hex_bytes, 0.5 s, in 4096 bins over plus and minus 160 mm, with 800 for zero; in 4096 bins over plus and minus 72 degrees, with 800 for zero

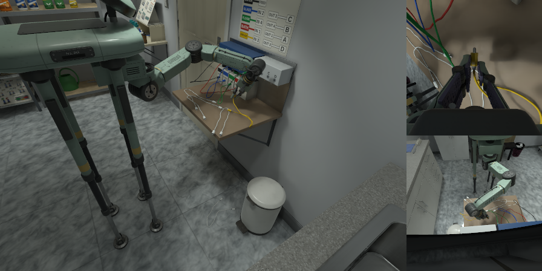R 212 611 1142, -32 87 36, 85 44 -30, 12. Base. Camera 1495, 2 63 78, 100 -2 0

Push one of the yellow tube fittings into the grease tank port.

8AF7D47DC8C197CA96FFF800800800
